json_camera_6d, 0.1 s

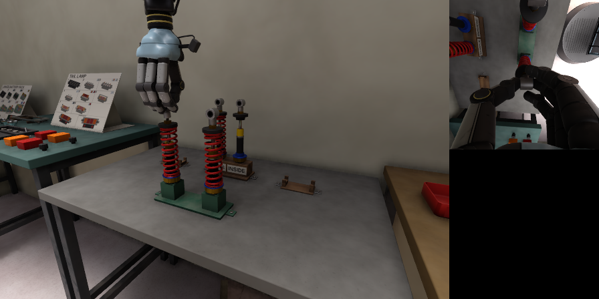R -153 -121 609, 1 95 30, -40 28 -87, 18, tips 0 -18 175, 30 10 175, 0 23 179, -30 10 175. Camera 343, 0 -95 -30
{"arm": {"position": [-0.153, -0.121, 0.609], "rotation": [0.914, 0.116, -0.388, -0.405, 0.279, -0.871], "gripper": 0.018, "thumb": [0.000, -0.018, 0.175], "index": [0.030, 0.010, 0.175], "middle": [0.000, 0.023, 0.179], "ring": [-0.030, 0.010, 0.175]}}

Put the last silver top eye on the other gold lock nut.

{"arm": {"position": [-0.152, -0.120, 0.610], "rotation": [0.914, 0.117, -0.388, -0.405, 0.281, -0.870], "gripper": 0.003, "thumb": [0.000, -0.008, 0.171], "index": [0.030, 0.011, 0.175], "middle": [0.000, 0.008, 0.173], "ring": [-0.030, 0.011, 0.175]}}
